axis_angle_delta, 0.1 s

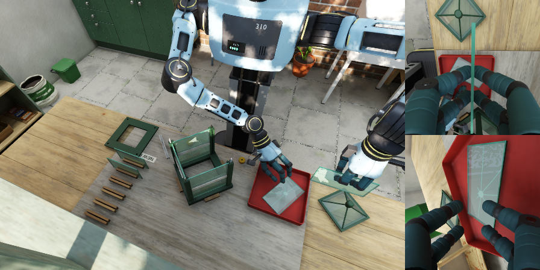R 429 235 71, 39 67 -63, -32 -55 -78, 22, tips 19 -19 131, 19 20 131, -19 20 131, -19 -19 131. L 485 365 260, 0 0 -100, 100 -4 0, 0, tips 19 6 130, 19 -6 130, -19 -6 131, -19 6 131. Camera 846 125 810, -54 -25 -80, -35 93 -5

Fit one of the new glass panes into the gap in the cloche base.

right position: -0.5 -0.8 2.3; rotation: -0.11 0.57 0.81 0.1; gripper: 2.3; thumb: 0.0 -0.1 0.0; index: 0.0 0.0 0.0; middle: 0.0 0.0 0.0; ring: 0.0 0.1 0.0
left position: 0.0 0.0 0.0; thumb: 0.0 -2.0 -1.1; index: -0.1 3.4 -2.7; middle: -0.1 3.5 -2.6; ring: 0.0 -3.7 -2.9
